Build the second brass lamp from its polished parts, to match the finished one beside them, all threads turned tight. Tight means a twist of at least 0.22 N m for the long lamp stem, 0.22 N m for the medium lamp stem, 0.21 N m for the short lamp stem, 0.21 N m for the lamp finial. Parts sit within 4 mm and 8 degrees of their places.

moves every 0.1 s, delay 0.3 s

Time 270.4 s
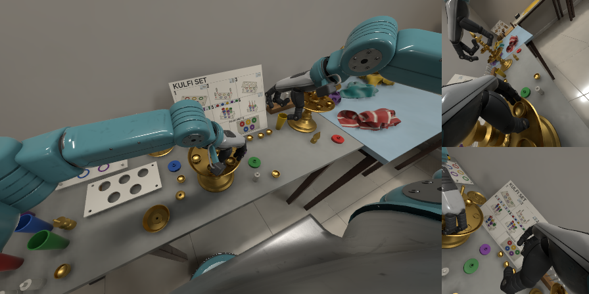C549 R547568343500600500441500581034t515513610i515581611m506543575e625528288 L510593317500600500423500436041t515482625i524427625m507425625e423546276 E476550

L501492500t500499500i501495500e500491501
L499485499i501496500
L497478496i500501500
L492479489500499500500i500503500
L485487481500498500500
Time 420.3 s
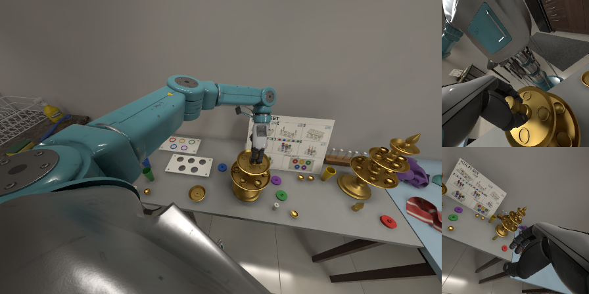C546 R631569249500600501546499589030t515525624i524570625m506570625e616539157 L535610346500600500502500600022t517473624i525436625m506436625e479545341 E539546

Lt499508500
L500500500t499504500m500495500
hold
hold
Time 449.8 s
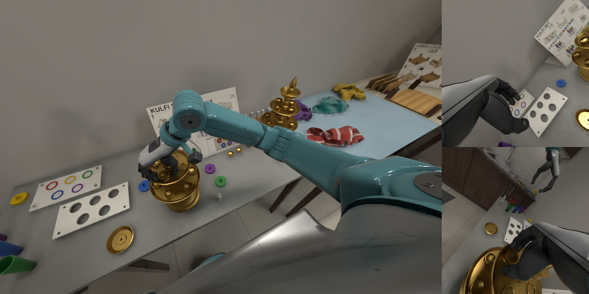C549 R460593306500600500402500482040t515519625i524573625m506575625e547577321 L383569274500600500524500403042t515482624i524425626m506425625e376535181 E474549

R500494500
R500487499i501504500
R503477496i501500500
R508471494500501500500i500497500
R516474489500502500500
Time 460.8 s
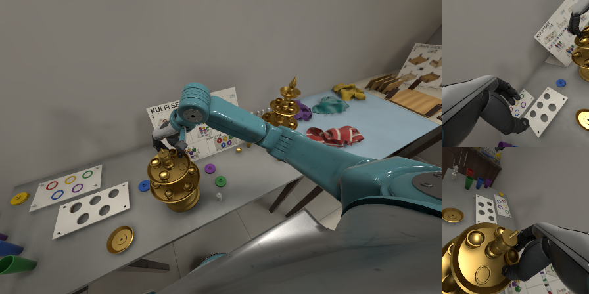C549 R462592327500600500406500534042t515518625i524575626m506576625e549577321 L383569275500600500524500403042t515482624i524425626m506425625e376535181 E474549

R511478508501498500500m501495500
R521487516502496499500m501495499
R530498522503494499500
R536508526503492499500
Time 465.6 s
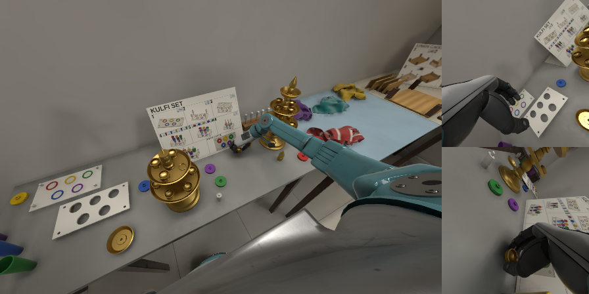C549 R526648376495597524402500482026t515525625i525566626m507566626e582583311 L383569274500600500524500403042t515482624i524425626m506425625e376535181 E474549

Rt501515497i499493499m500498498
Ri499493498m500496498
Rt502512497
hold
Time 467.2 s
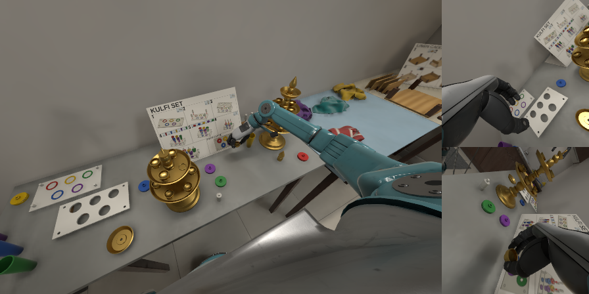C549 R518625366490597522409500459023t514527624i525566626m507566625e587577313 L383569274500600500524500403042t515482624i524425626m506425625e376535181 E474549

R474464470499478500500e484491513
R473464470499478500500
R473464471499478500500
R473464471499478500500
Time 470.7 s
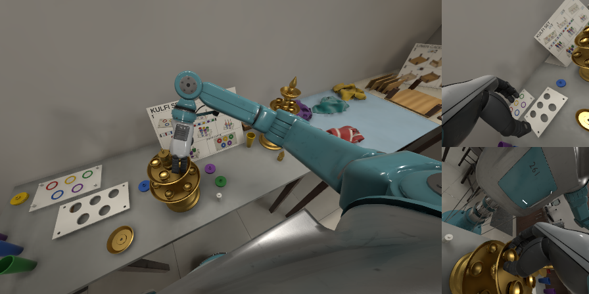C549 R472593316476597502492500400027t515525625i525567626m507567625e546567326 L383569274500600500524500403074t515497625i524408626m506409626e376535181 E474549

Li500495499
Rm500504500
Ri500501500 Lt500501500
hold
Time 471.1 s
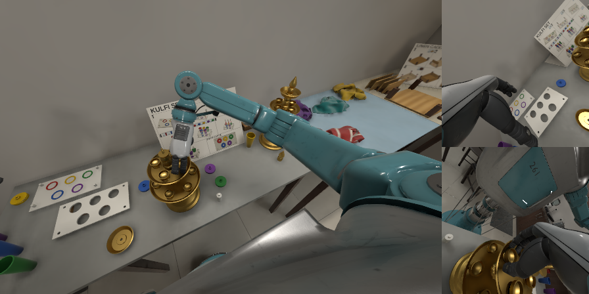C549 R472593316476597502492500400037t515521625i524573626m507573625e546567326 L383569274500600500524500403096t515511623i524396625m506395626e376535181 E474549

hold
hold
hold
R500496500 L501503500500501500500
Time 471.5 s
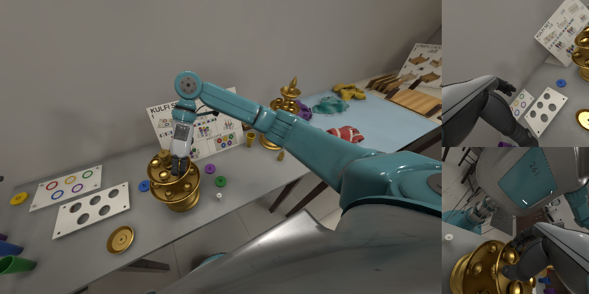C549 R472593316476597502492500400042t515518624i524575625m507575625e546567326 L383569274500600500524500403096t515512623i524394624m506394626e376535181 E474549

R500490500 L503508500500503500500
R502483501500502499500 L507517500500506500500
R506476502500507499500 L512528500500510500500
R513477506500515499500 L515537500500514500500
R521485510499523498500 L518542499500516500500
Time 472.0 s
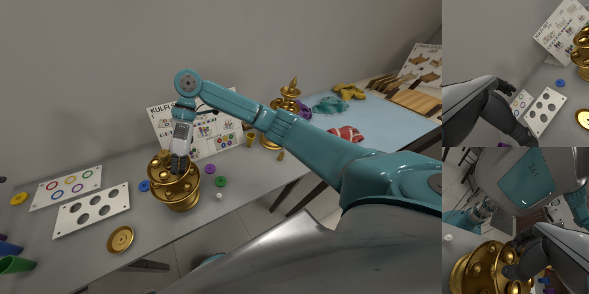C549 R472589316477597502491500400042t515518624i524575625m507575625e546565327 L385572275500600499520499402096t515512623i524394624m506394626e376536180 E474549

R527491513499529497500 L519545499500517500500
R529493514498533497500 L519546500500518500500
R530493515498534497500 L519546500500518500500
R530493516497534497500 L519546500501517500500
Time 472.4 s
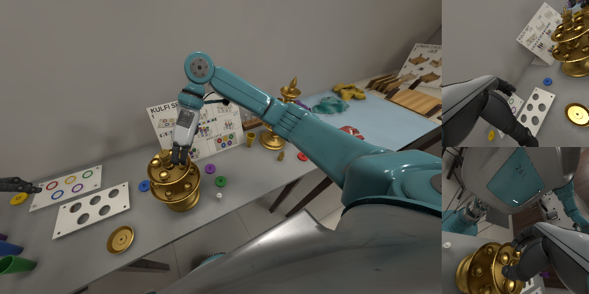C549 R479582319480598507466500406042t515518624i524575625m507575625e558564328 L391587274500600499501499400096t515512623i524394624m506394626e376538180 E474549

R530493516497534498500 L520546500501517500500
R531493516497534498500 L520546500500517500500e495511519
R532493516497534498500 L520546500500516500500
R532493517496534499500e541485485 L520545500500515500500
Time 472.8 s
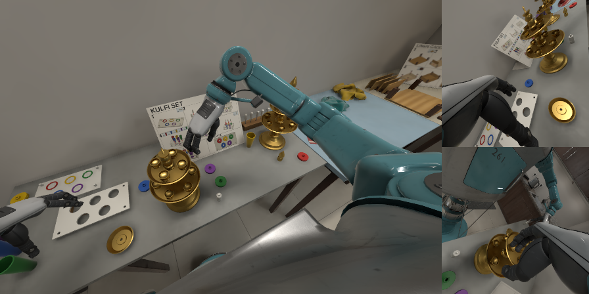C549 R492579326489599512424500435042t515518624i524575625m507575625e577562325 L399608274500600500474500403096t515512623i524394624m506394626e375542185 E474549

R533493518496534499500 L520544499500513500500
R534493518497534499500 L519539499500511500500
R535493518497534500500 L515531499500508500500
R536492518496534501500 L510520500500505500500
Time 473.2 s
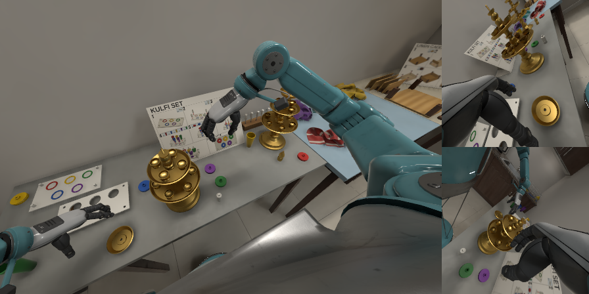C549 R508575334498599510401500487042t515518624i524575625m507575625e595557319 L409630274500600500450500413096t515512623i524394624m506394626e374548195 E474549

R537492519496534501500 L506510500
R537492519497534501500 L502504500
R536492519497533501500
R534493518497531502500 L500500500
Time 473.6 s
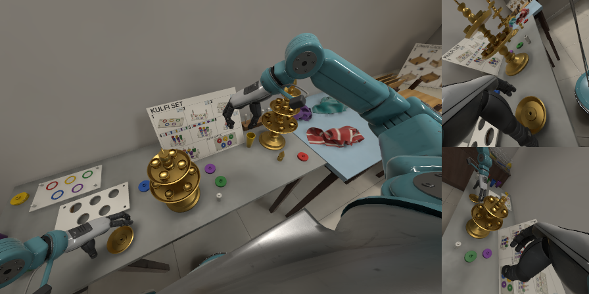C549 R524572342502600504407500537042t515518624i524575625m507575625e609549310 L414639274500600500443499418096t515512623i524394624m506394626e374553200 E474549

R528494515498525502500
R519496509499517501500
R510498505500510500500
R504500502
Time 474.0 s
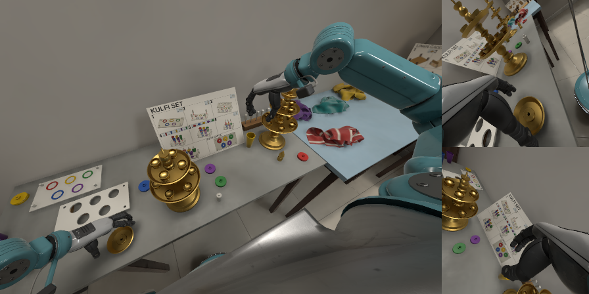C549 R537569349500600500430500571042t515518624i524575625m507575625e618540301 L414640274499600500443500418096t515512623i524394624m506394626e374554200 E474549

hold
R500500500
hold
hold
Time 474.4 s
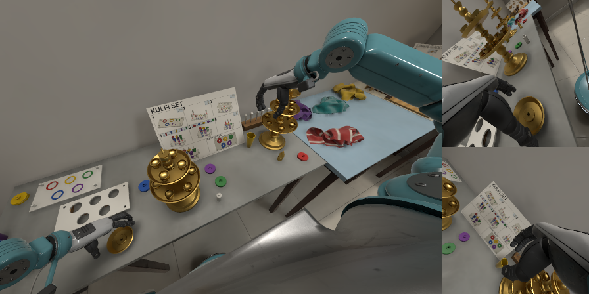C549 R541569351500600500440500580042t515518624i524575625m507575625e619539300 L414640274500600500443500418096t515512623i524394624m506394626e374554200 E474549

L500505500
L499510500
L500516500
L500520501500500499500
L500517501
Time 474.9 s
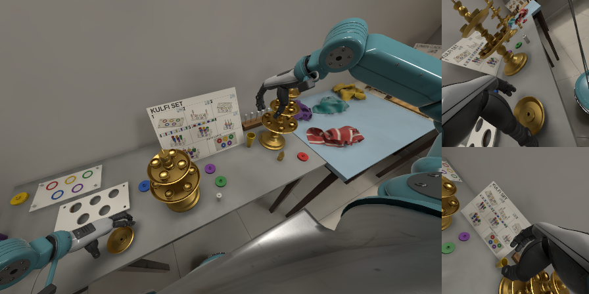C549 R541569351500600500439500580042t515518624i524575625m507575625e619539300 L414641274500600500443500418096t515512623i524394624m506394626e374554201 E474549

L499512500
hold
hold
L500500500
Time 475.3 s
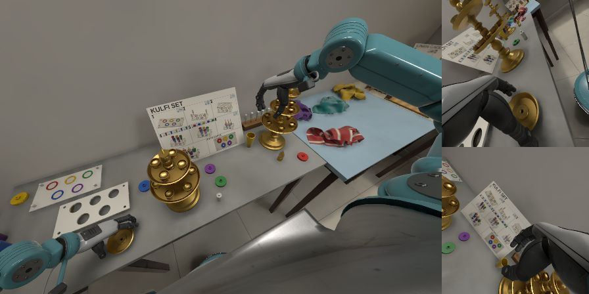C549 R541569351500600500439500580042t515518624i524575625m507575625e619539300 L414649274501600500443500418096t515512623i524394624m506394626e375558203 E474549

hold
Lt500497501i500506501m500502500
Lt500495501i500508501m500505499
Li500507501m500504500
Lt500495501i500505500m500505500
Lt500494500i500505500m500506500
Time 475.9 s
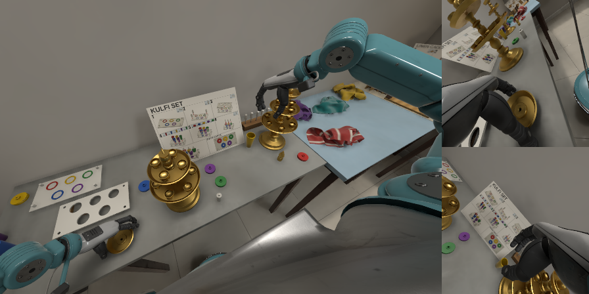C549 R541569351500600500439500580042t515518624i524575625m507575625e619539300 L414649274500600500443500418096t515511623i524398625m506395626e375558204 E474549

Li500504500
Lt500496500i500505500m500505500
Li500499500m500505500
Lt500500501i500499500m500505500
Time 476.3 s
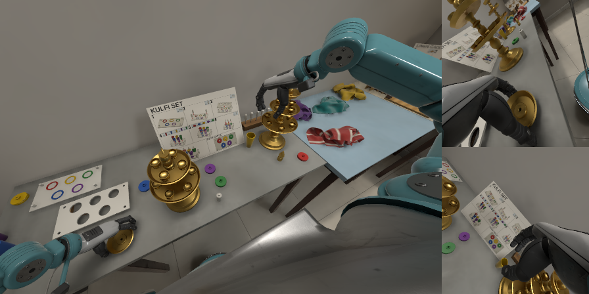C549 R541569351500600500439500580042t515518624i524575625m507575625e619539300 L414649274500600500443500418084t515503625i524406625m506402625e375558204 E474549

Lm500505500
Lm500505500
Lt500496500i500502500m500501500
Lt500488501i499506501m500504500
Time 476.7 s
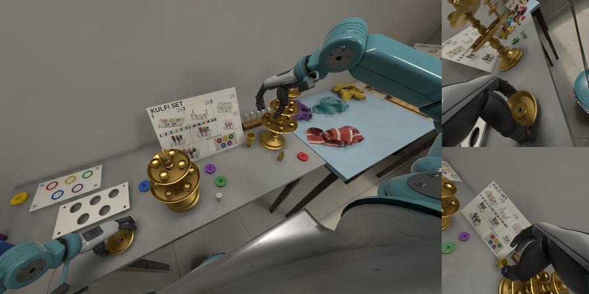C549 R541569351500600500439500580042t515518624i524575625m507575625e619539300 L414649274500600500443500418081t515503625i524406625m506408625e375558204 E474549

Lt501480501i499509501m500508500
Lt501480501i499509501m500510499
Li499510500m500510499
hold
L500496500
L500492500t500481500
L500484500
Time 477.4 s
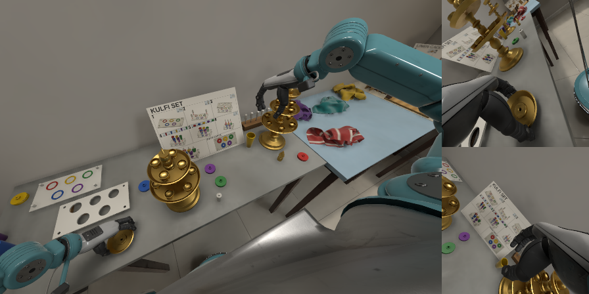C549 R541569351500600500439500580042t515518624i524575625m507575625e619539300 L414649274500600500443500418076t515500625i524408625m506410625e375558204 E474549

L501478501
L503471502
L506465505500499500500
L510459510500498500500
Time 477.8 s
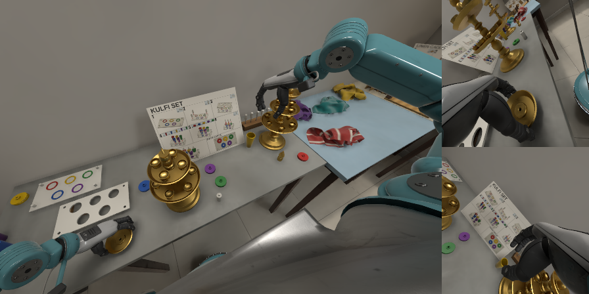C549 R541569351500600500439500580042t515518624i524575625m507575625e619539300 L414645274500600500443500418076t515500625i524408625m506410625e374555201 E474549

L514456513500497500500
L516454514500496500500e498489507
L517453515500496500500e497488510
L518453515500496500500e498489514
